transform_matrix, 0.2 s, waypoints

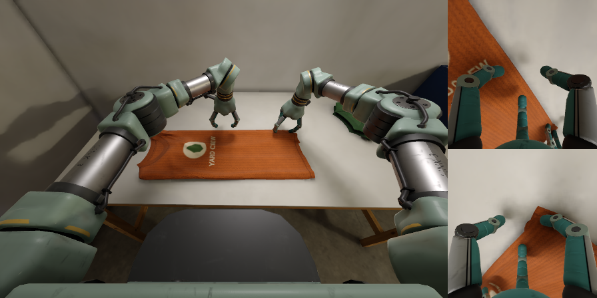R 673 -280 825, 14 11 -98, -99 -7 -14, 68, tips 0 -41 147, 37 21 146, -37 21 147. L 664 -2 868, 25 1 -97, 97 2 25, 70, tips 0 43 147, 37 -21 147, -37 -21 147. Base. Head 0 48. Camera 105 0 1301, 67 0 -75, 0 -100 0
right matrix: 0.082 -0.987 0.137 0.673 -0.991 -0.066 0.113 -0.280 -0.103 -0.145 -0.984 0.825; gripper: 0.068; thumb: 0.000 -0.041 0.147; index: 0.037 0.021 0.146; middle: -0.037 0.021 0.147
left matrix: -0.018 0.967 0.253 0.664 1.000 0.016 0.010 -0.002 0.006 0.253 -0.967 0.868; gripper: 0.070; thumb: 0.000 0.043 0.147; index: 0.037 -0.021 0.147; middle: -0.037 -0.021 0.147
base: 0.000 0.000 0.000
head: 0.001 0.836

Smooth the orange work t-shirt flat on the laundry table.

right matrix: 0.081 -0.987 0.137 0.672 -0.991 -0.066 0.117 -0.282 -0.107 -0.145 -0.984 0.838; gripper: 0.077; thumb: 0.000 -0.043 0.147; index: 0.046 0.026 0.147
left matrix: -0.018 0.967 0.253 0.664 1.000 0.016 0.011 -0.003 0.007 0.253 -0.967 0.867; index: 0.037 -0.022 0.147
head: -0.001 0.836
